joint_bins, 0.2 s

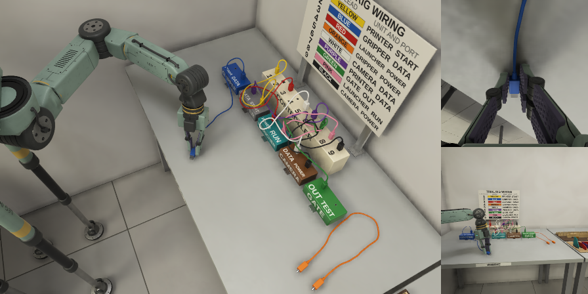R joints -58 90 88 116 -101 -86 64, 645 -47 22, -10 -18 -98, 85 -53 1, 15. Torso joints 588. Base. Camera 523 -655 896, 19 54 -82, 94 -33 0

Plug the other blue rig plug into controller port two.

128 128 127 128 127 127 128 0 128 128 128 128
